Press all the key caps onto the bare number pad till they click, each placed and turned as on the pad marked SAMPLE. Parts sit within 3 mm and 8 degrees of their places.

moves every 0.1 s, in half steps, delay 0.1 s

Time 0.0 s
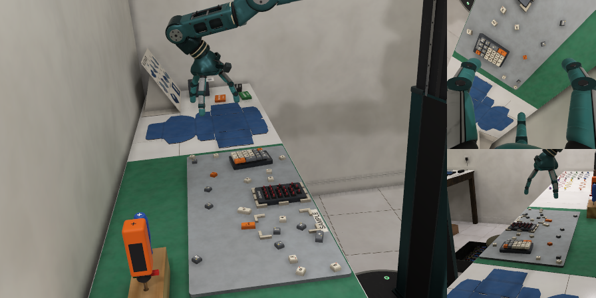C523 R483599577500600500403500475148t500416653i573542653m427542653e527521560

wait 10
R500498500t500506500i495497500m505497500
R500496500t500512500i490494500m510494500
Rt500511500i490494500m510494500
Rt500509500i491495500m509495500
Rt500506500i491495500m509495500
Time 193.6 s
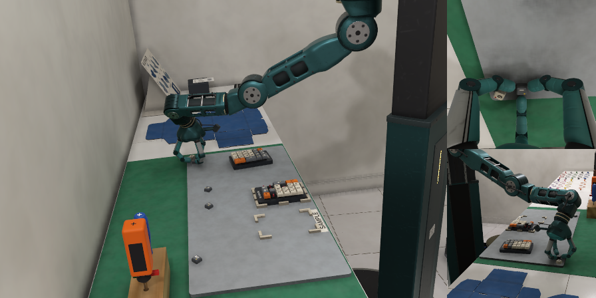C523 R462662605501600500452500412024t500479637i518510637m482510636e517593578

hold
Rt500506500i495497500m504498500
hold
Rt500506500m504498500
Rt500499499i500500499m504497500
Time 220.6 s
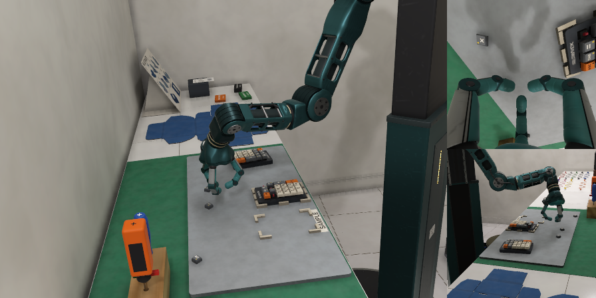C523 R484650527501600500567499426024t500479637i518510636m483510637e556597546

R459514492
R482512498
R494506499500500500500
hold
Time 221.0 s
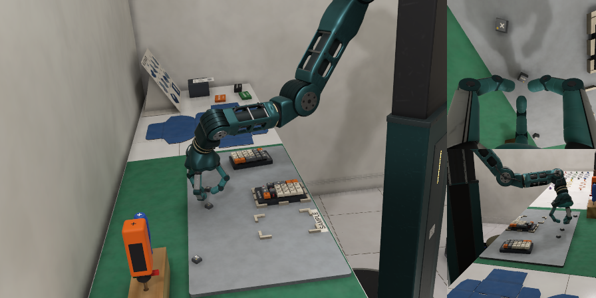C523 R476652525500600500569500427025t500479637i518510637m482510637e547591543

hold
hold
hold
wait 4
R504520499500496500500
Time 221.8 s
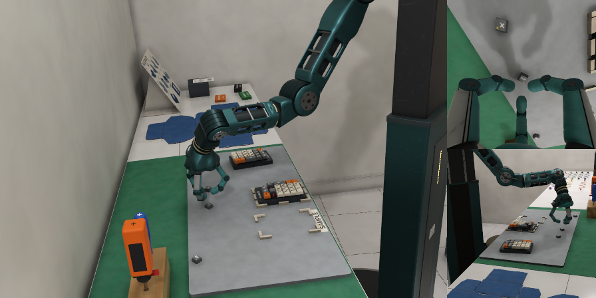C523 R476652525500600500569500427025t500479637i518510637m482510637e547591543

R508540497500494500500
R508546499
R502534500500498502500
R498522500
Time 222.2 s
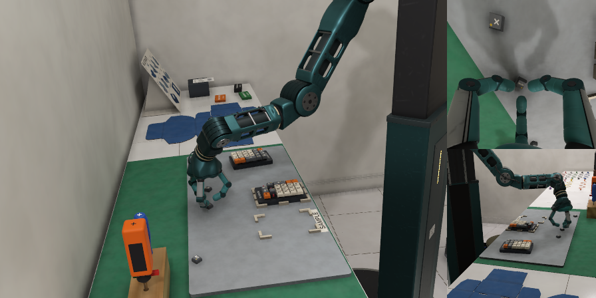C523 R477658525500600500571500429025t500479637i518510637m482510637e547591543

R500512500
R500504500500500500500
hold
hold
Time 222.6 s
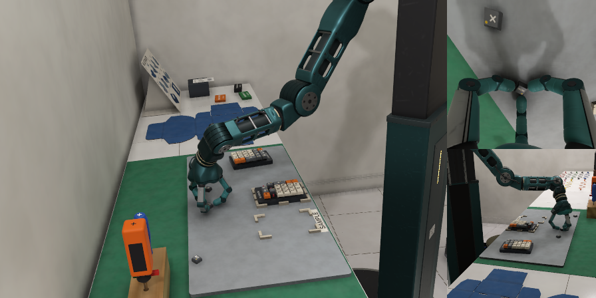C523 R477662525500600500571500429025t500479637i518510637m482510637e547591542

Rt500503500i498499500m503499500
Rt500505500i496497500m504497500
Rt500505500
Rt500504500i496497500m505497500
Rt500499500i499500500m501500500
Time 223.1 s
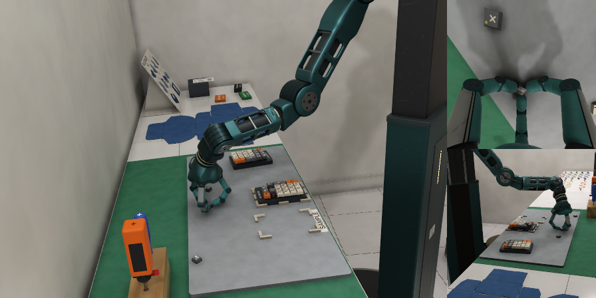C523 R477662525500600500571500429017t500483637i515509637m485509637e547591542

Rt500501498i497498497m503498497
Rt500502497i495497496m505497496
Rt500503498
hold
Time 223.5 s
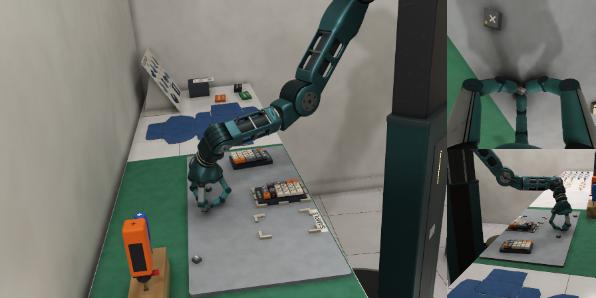C523 R477662525500600500571500429017t500483636i515509636m486508637e547591542

hold
R502484500502510500500
R508468499502524498500
R522452499500546500500
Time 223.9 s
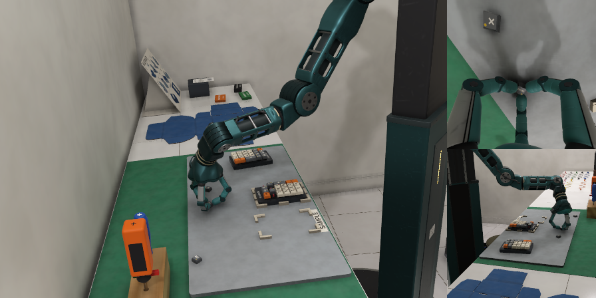C523 R477660525500600501567501426017t500483636i515508636m486508637e547591542

R538448501495566505500
R552454503482582514500t500503498i494497496m506497496
R558466506469590520500t500504498i493496495m507496495
R554478505458590526500
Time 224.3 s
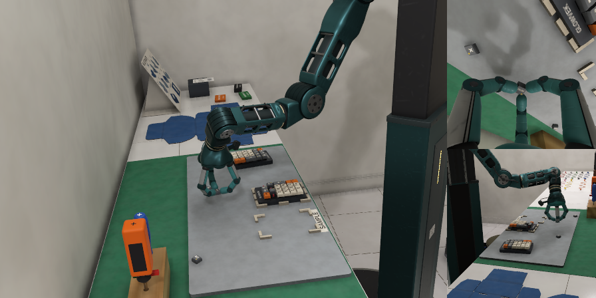C523 R485650525492599493525496403017t500483636i515508636m486508637e551593543

R544486504451586532500
R538492503445584529500
R536496503442586522500
R534496501444588512500
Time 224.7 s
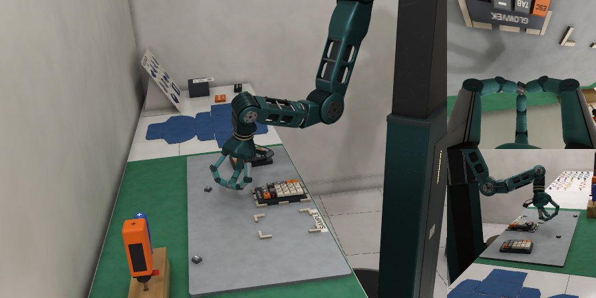C523 R493647525461588474470461413017t500483636i515508636m486508636e566602553

R532496500447590505500
R530496500448590495500
R530498500452590485500
R528498502455590478500
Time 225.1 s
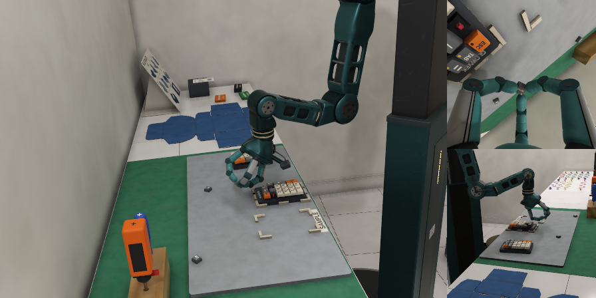C523 R500646525442577475430436467017t500483636i515508636m486508636e578606560

R526498502458590470500
R526498500463588462500
R526498500466588455500
R531498498473586448500
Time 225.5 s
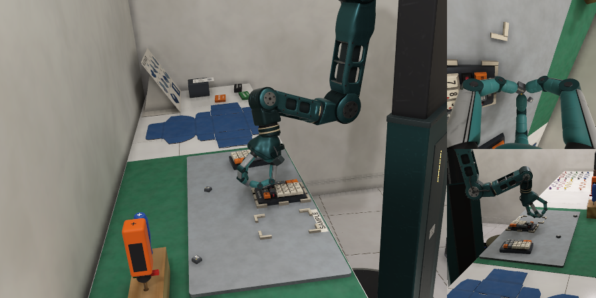C523 R506645525448585488418455535017t500483636i515508636m486508636e581606561

R532500500478584442500
R540502502487582438500
R546506502493582436500
R550512501497576451500
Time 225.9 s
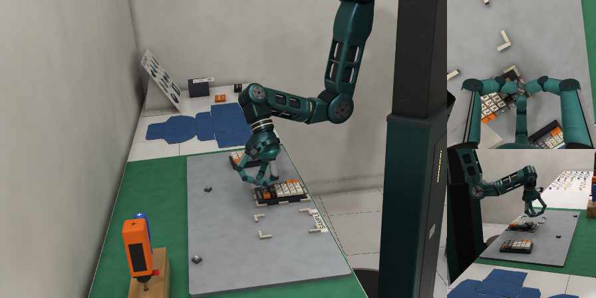C523 R514646525483599498444492583017t500483636i515508636m486508636e575605560

R550518503500570472500
R538520501501554490500
R522516501500538500500
R508510501499520504500
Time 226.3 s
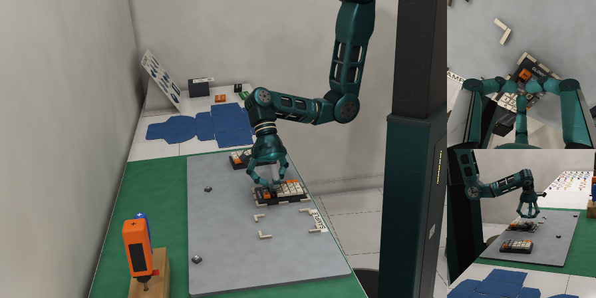C523 R523649526501600500485500599017t500483636i515508636m486508636e580606562

R502506500500508502500
R500502500500502502500
hold
hold
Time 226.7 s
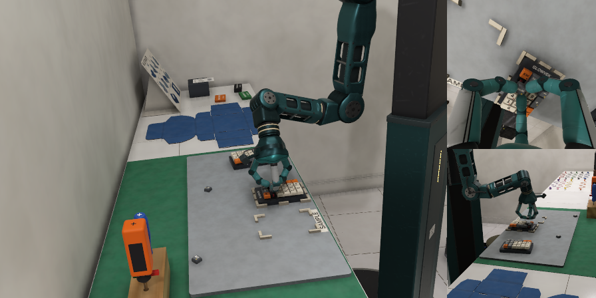C523 R524650526500600500492500600017t500483636i515508636m486508636e584607563

R500500500
hold
hold
hold
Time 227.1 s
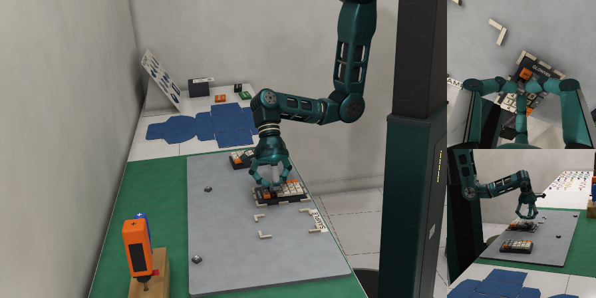C523 R524650526500600500492500600017t500483636i515508636m486508636e584607563

hold
hold
R500510502
R500520502502498500500
R500524502
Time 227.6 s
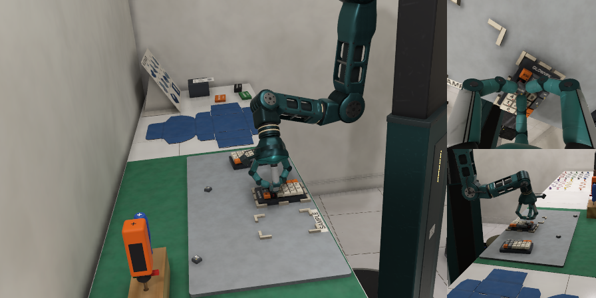C523 R524652526500600500491500600017t500483636i515508636m486508636e584607563

R500520500
R500514500
Rt500503498i494497496m506497496
R500502500t500501499i498499499m502499499
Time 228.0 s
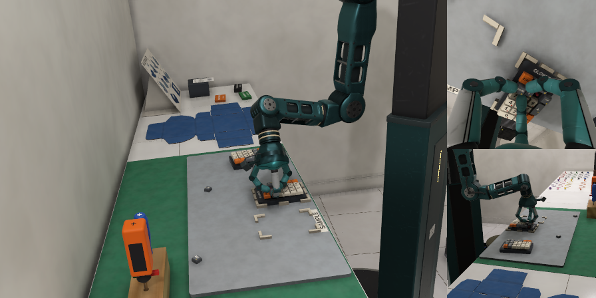C523 R524655526499600501491499600017t500483636i515508636m486508636e585607563

Rt500499500i501500500m499500500
Rt500498500i501501500m499501500
Rt500498500i502501500m498501500
Rt500498500
